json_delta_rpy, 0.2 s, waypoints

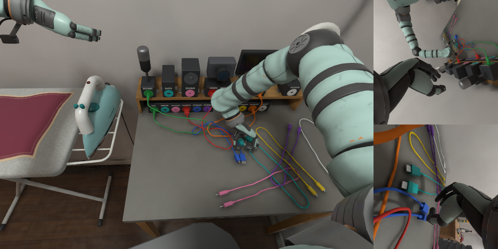R 357 -350 36, -47 21 -86, -54 -84 9, 10, tips 14 24 91, 15 56 92, 6 37 62. L 637 47 380, 53 -66 -53, 78 63 0, 20, tips 13 -23 105, 18 -55 105, 4 -56 105. Base. Head -19 46. Camera 122 -26 606, 57 -22 -79, -32 -95 3

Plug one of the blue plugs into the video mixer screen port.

{"right": {"position": {"x": 0.2, "y": -0.8, "z": -9.7}, "rotation": {"roll": 0.2, "pitch": -0.2, "yaw": 0.0}, "thumb": {"thumb_x": 0.0, "thumb_y": 0.6, "thumb_z": -0.8}, "index": {"index_x": 0.0, "index_y": 0.1, "index_z": 0.1}, "middle": {"middle_x": 0.0, "middle_y": -0.2, "middle_z": -0.5}}, "left": {"position": {"x": 0.1, "y": -0.7, "z": 0.4}, "thumb": {"thumb_x": -0.1, "thumb_y": 0.3, "thumb_z": 0.1}, "index": {"index_x": 0.0, "index_y": 0.0, "index_z": 0.2}}}
